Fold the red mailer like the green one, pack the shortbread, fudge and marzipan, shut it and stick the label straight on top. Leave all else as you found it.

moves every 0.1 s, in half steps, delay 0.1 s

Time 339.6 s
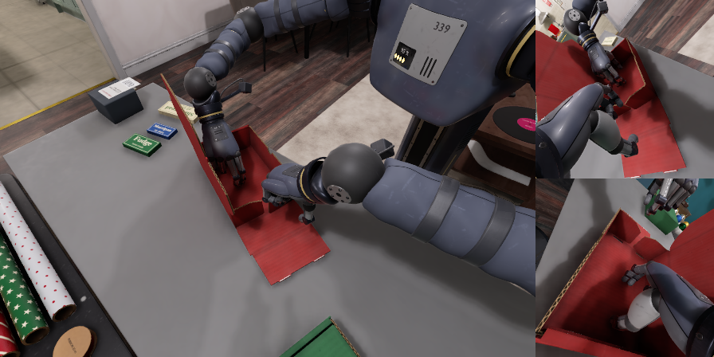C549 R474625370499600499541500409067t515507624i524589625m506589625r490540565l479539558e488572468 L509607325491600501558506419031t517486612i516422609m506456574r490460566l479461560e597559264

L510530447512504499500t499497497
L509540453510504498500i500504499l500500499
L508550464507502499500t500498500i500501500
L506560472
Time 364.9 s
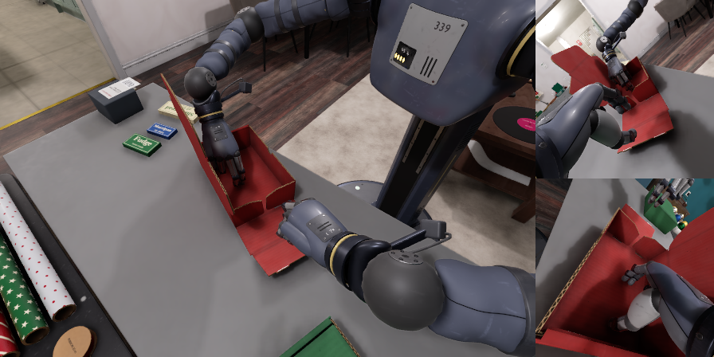C549 R474625370499600499540499408073t515503625i524591625m506591625r490540566l479539559e488572468 L513605311480593532549537421036t515479624i524428626m506428626r490460566l479461559e612562263

Rt500501499 L508550486516500509500
L504548493511500508500
L497544505
L492538511502500501500
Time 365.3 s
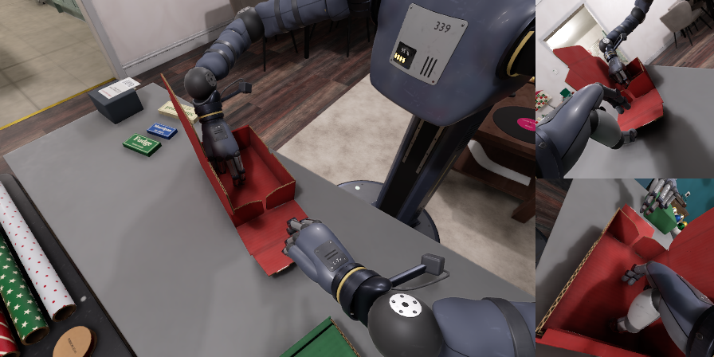C549 R474625371499600498540499408073t515503624i524591625m506591625r490540566l479539559e489572469 L514615310475589539547546425036t515479624i524428626m506428626r490460566l479461559e614569265

L494526511
Rt500501501
hold
hold
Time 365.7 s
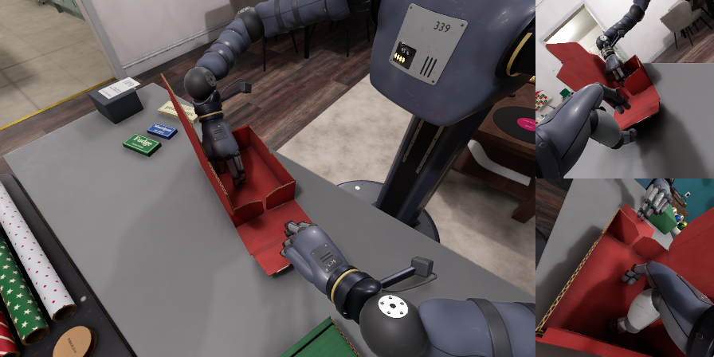C549 R474625370499600498540499408073t515503624i524591625m506591625r490540566l479539559e489572468 L514618311475588540547547425036t515479624i524428626m506428626r490460566l479461559e613571265

Rm502503501 L493502510t500496500i499505500m500505500
L486502522t500495500i499506500e467504503
L484502525t501500500i500506500m500506500
Rt499502500 L487500525t500502500i500506500m500506500
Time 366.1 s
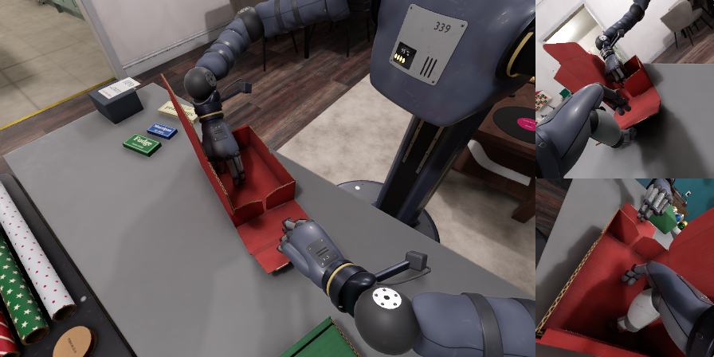C549 R474625370499600499540499408073t515503624i524591625m506591625r490540566l479539559e488572468 L511618315475588540547547425028t515476624i523433626m506433626r490460566l479461559e611571265

L489500521494500494500i500506500m500506500
L491500516489500492500i500506500m500506500
L494502508491500495500i500506500m500506500
Li500506500m500506500
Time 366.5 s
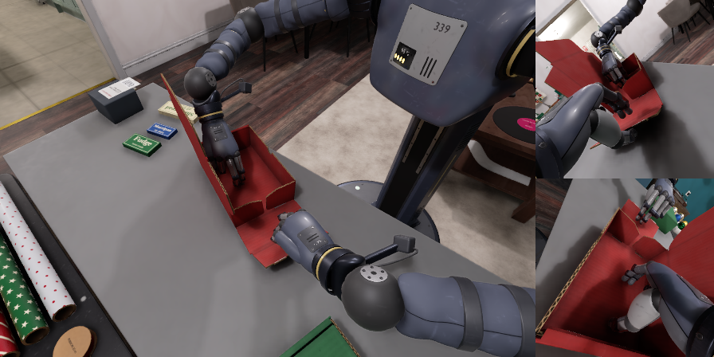C549 R474625371499600499540499408073t515503624i524591625m507591625r490540566l479539559e488572468 L510618318478591535548541423024t515479624i524440626m506440626r490460566l479461559e607569265

Rm501502502 Li500507500m500506500
Li500507500m500506500
L499502502t500497500i500504499m500503499
Rt499502501 Lt501489499i499504498m500503498r500500499
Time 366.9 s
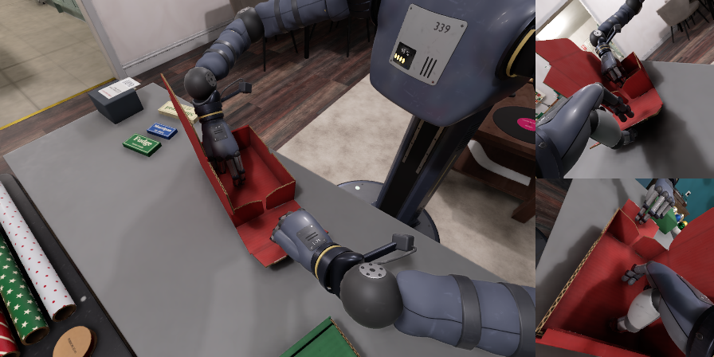C549 R474625370499600499540499408073t515503624i524591625m506591625r490540566l479539559e488572468 L510618318478591535548541422016t515479624i524447626m506447626r490460566l479461559e607569265

Lt502479495i498508495m500506495r500500497l500500498
Lt503471490i497509494m499510493
Lt502476491i498508494m499509495r500500497l501500497
Lt502477491i497514494m499510496r500500497
